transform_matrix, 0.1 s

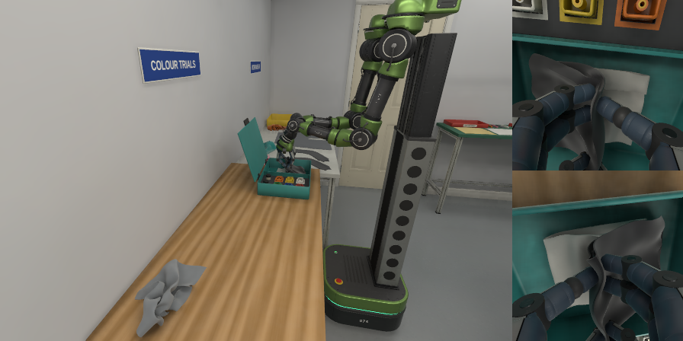R 505 -57 948, -12 6 -99, -99 0 12, 0, tips 0 -7 142, 12 11 145, -12 10 145. L 504 36 946, -12 -5 -99, 99 -1 -12, 0, tips 0 7 142, 12 -11 145, -12 -9 145. Base. Camera 384 1431 1494, 19 -90 -38, -98 -20 0
right matrix: -0.005 -0.993 -0.120 0.505 -0.998 -0.002 0.055 -0.057 -0.055 0.120 -0.991 0.948; gripper: 0.000; thumb: 0.000 -0.007 0.142; index: 0.012 0.011 0.145; middle: -0.012 0.010 0.145
left matrix: 0.002 0.992 -0.123 0.504 0.999 -0.008 -0.050 0.036 -0.051 -0.122 -0.991 0.946; gripper: 0.000; thumb: 0.000 0.007 0.142; index: 0.012 -0.011 0.145; middle: -0.012 -0.009 0.145
base: 0.000 0.000 0.000

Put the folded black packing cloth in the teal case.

right matrix: -0.015 -0.989 -0.147 0.525 -0.998 0.006 0.059 -0.057 -0.057 0.147 -0.987 0.929; thumb: 0.000 0.007 0.135; index: 0.012 -0.001 0.140; middle: -0.012 -0.001 0.140
left matrix: 0.000 0.989 -0.149 0.525 0.999 -0.008 -0.048 0.036 -0.049 -0.149 -0.988 0.928; thumb: 0.000 -0.005 0.136; index: 0.012 0.001 0.140; middle: -0.012 0.002 0.139
